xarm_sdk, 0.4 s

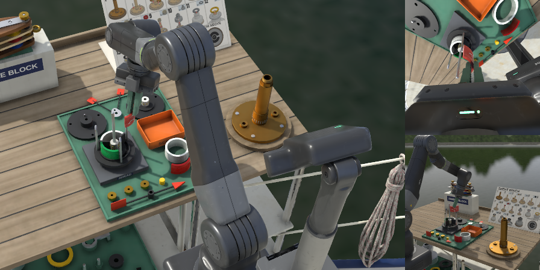R 566 32 211, -23 25 -94, -74 -67 0, 6. Base. Camera -601 515 1580, 56 -34 -76, -46 -89 6
arm.set_servo_cartesian([565.5, 32.3, 211.3, -179.9, 19.8, -47.7])
arm.set_gripper_position(47)
base.move(0.0, 0.0, 0.0)

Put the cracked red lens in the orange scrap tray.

arm.set_servo_cartesian([598.4, -54.3, 133.7, -179.6, 20.0, -68.7])
arm.set_gripper_position(29)
base.move(0.0, -0.1, 0.0)
